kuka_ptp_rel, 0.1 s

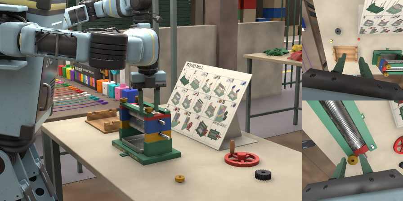R joints 96 29 -92 106 -96 87 -23, 423 -97 185, 0 0 -100, 99 17 0, 39. L joints 121 69 -98 113 100 -96 -121, 400 361 319, 0 0 -100, 26 -96 0, 38. Torso joints 501. Base. Camera 421 -1522 544, 1 97 -23, 100 -1 -2

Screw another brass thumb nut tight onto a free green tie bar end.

R: PTP_REL {A1 0.15, A2 0.00, A3 -0.17, A4 0.01, A5 0.12, A6 -0.18, A7 -11.16}
